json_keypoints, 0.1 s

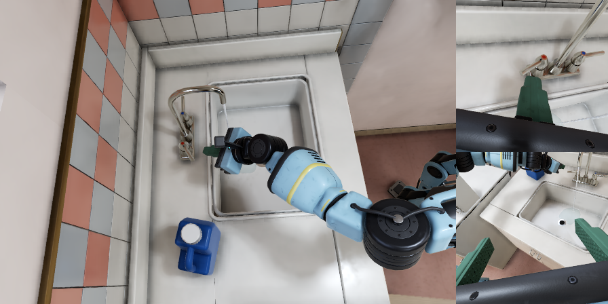R 428 91 1305, -5 82 -58, 100 3 -4, 110. L 586 634 993, 70 38 -61, 48 -88 0, 0. Camera 260 772 1827, 32 -19 -93, -68 -73 -8
{"right": {"points": [434.0, -7.4, 1374.5, 363.0, 88.5, 1308.1, 492.9, 92.6, 1302.6]}, "left": {"points": [502.4, 589.1, 1066.3, 590.7, 625.3, 992.9, 581.2, 642.9, 992.8]}}

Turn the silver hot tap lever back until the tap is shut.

{"right": {"points": [433.4, -7.5, 1374.7, 362.4, 88.3, 1308.4, 492.2, 92.5, 1302.9]}, "left": {"points": [501.7, 589.3, 1066.0, 590.0, 625.7, 992.7, 580.5, 643.3, 992.7]}}
